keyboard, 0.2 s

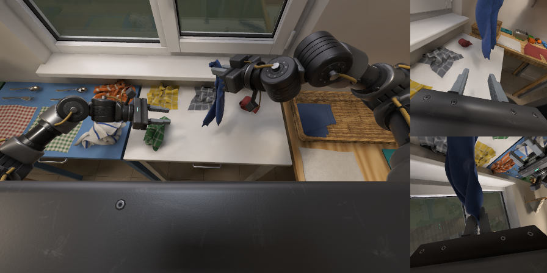R 37 367 402, -62 45 65, -72 0 -69, 6. L -150 548 353, 89 43 17, 19 -1 -98, 44. Base. Head 0 64. Camera 1539, 0 90 44, 100 0 0

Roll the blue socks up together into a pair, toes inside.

R> a2 r9 s1 i1 q1 j1 x1 L> d2 i2 e1
